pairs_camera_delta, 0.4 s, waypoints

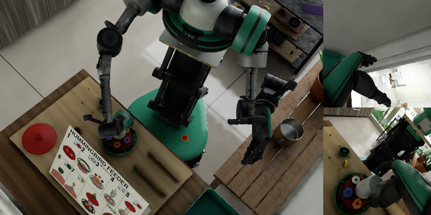R -174 77 1577, -8 44 89, 41 -80 43, 65, tips 15 7 124, 24 87 125, 6 87 126, -10 41 66, -21 39 60. L 217 93 1048, -86 34 -38, -39 -92 6, 96, tips 15 12 123, 21 -106 124, 4 -106 125, -13 -107 122, -28 -104 102. Base. Camera 1628, 10 -44 -89

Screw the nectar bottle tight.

R: position x=-3 y=+0 z=-2 rotation rx=+0.9 ry=-3.8 rz=-4.2 grip=+1 thumb thumb_x=+0 thumb_y=+0 thumb_z=+0 index index_x=+0 index_y=+0 index_z=+0 middle middle_x=+0 middle_y=+0 middle_z=+0 ring ring_x=+0 ring_y=+0 ring_z=-1 little little_x=+1 little_y=+0 little_z=-1 | L: position x=-1 y=-1 z=+0 rotation rx=+0.0 ry=+0.1 rz=+0.0 | base forward=+0 left=+0 turn_left=+0.0
